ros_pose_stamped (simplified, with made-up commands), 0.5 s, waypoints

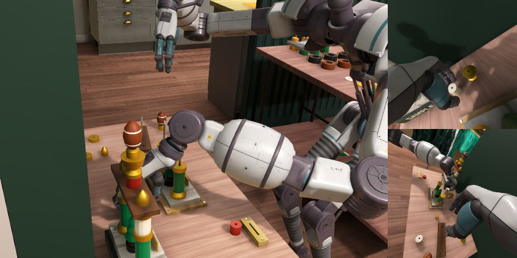R 653 -182 297, 0 0 -100, 58 82 0, 48, tips 21 24 153, 33 92 155, 9 92 155. L 858 175 46, 0 0 -100, -100 1 0, 46, tips 21 -25 153, 34 -91 155, 9 -91 155. Base. Camera 1096 944 698, -39 -79 -47, -91 41 6
right_pose: {position: {x: 0.6526, y: -0.1824, z: 0.2967}, orientation: {x: 0.302, y: 0.953, z: 0.001, w: 0.001}}
right_gripper: {position: 0.0478}
right_thumb: {thumb_x: 0.0214, thumb_y: 0.0237, thumb_z: 0.1533}
right_index: {index_x: 0.0334, index_y: 0.0920, index_z: 0.1547}
right_middle: {middle_x: 0.0091, middle_y: 0.0919, middle_z: 0.1548}
left_pose: {position: {x: 0.8580, y: 0.1747, z: 0.0463}, orientation: {x: 0.704, y: -0.711, z: 0.001, w: 0.002}}
left_gripper: {position: 0.0459}
left_thumb: {thumb_x: 0.0213, thumb_y: -0.0252, thumb_z: 0.1531}
left_index: {index_x: 0.0341, index_y: -0.0915, index_z: 0.1550}
left_middle: {middle_x: 0.0086, middle_y: -0.0915, middle_z: 0.1546}
base: {forward: 0.0000, left: 0.0000, turn_left: 0.000}

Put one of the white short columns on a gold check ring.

right_pose: {position: {x: 0.6525, y: -0.1825, z: 0.2967}, orientation: {x: 0.302, y: 0.953, z: 0.001, w: 0.001}}
right_gripper: {position: 0.0480}
right_thumb: {thumb_x: 0.0213, thumb_y: 0.0238, thumb_z: 0.1534}
right_index: {index_x: 0.0334, index_y: 0.0920, index_z: 0.1540}
right_middle: {middle_x: 0.0091, middle_y: 0.0925, middle_z: 0.1541}
left_pose: {position: {x: 0.8575, y: 0.1748, z: 0.0399}, orientation: {x: 0.704, y: -0.710, z: 0.001, w: 0.001}}
left_gripper: {position: 0.0457}
left_thumb: {thumb_x: 0.0214, thumb_y: -0.0257, thumb_z: 0.1531}
base: {forward: 0.0002, left: 0.0000, turn_left: 0.000}
